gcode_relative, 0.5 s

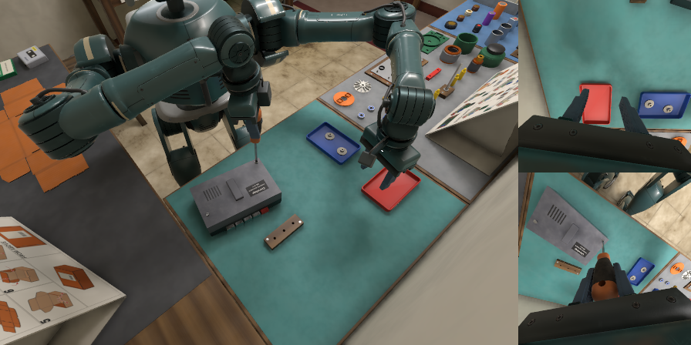R 341 64 213, -1 14 -99, -86 50 8, 32. L 508 287 112, 0 0 -100, -100 -8 0, 55. Base. Camera 756 -77 676, -53 18 -83, 39 92 -5

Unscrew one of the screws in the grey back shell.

T1 G91 G1 X-5.8 Y0.1 Z7.1 A1.2 B-0.9 C0.6 S0.4
